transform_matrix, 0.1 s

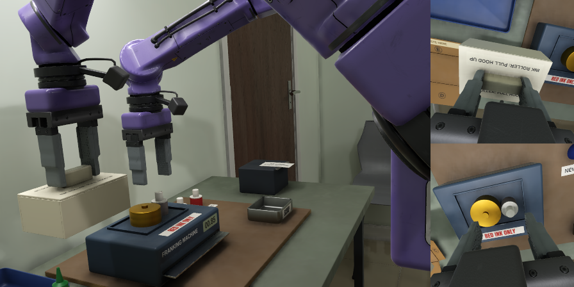R 590 -64 967, 0 0 -100, 0 -100 0, 67. L 558 151 1024, 0 0 -100, 3 -100 0, 55. Base. Camera 77 563 1154, 50 -85 -17, -87 -49 -7
right matrix: 1.000 0.000 -0.002 0.590 0.000 -1.000 -0.001 -0.064 -0.002 0.001 -1.000 0.967; gripper: 0.067
left matrix: 1.000 0.028 0.000 0.558 0.028 -1.000 -0.003 0.151 0.000 0.003 -1.000 1.024; gripper: 0.055
base: 0.000 0.000 0.000

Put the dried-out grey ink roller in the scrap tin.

right matrix: 1.000 0.000 -0.001 0.590 0.000 -1.000 -0.002 -0.066 -0.001 0.002 -1.000 0.965
left matrix: 1.000 0.028 0.000 0.558 0.028 -1.000 -0.002 0.151 0.000 0.002 -1.000 1.024; gripper: 0.045
